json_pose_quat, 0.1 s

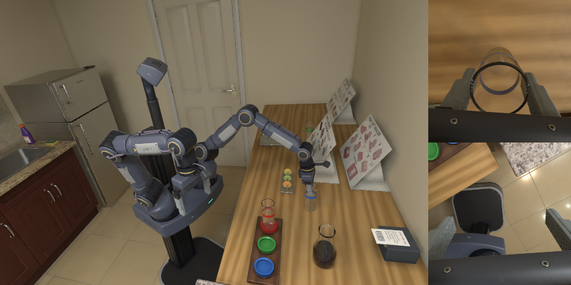R 437 -236 434, 0 0 -100, 0 -100 0, 110. L 602 357 127, 17 5 -98, 26 -97 0, 58. Base. Camera 952 -629 991, -62 62 -48, 75 64 -13
{"right": {"position": [0.437, -0.236, 0.434], "rotation": [0.000, -1.000, 0.000, -0.002], "gripper": 0.110}, "left": {"position": [0.602, 0.357, 0.127], "rotation": [0.014, -0.987, -0.131, -0.087], "gripper": 0.058}, "base": [0.000, 0.000, 0.000]}

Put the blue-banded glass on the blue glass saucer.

{"left": {"position": [0.603, 0.353, 0.139], "rotation": [0.015, -0.987, -0.130, -0.088], "gripper": 0.052}}
